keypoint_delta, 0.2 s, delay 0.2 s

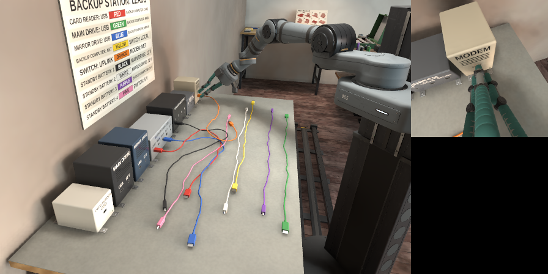R -11 502 1493, -71 66 24, -4 -38 93, 18. Base. Camera 552, 1 45 89, 100 -1 0

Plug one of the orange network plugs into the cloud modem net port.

R502499499501506487500494515 B500500500
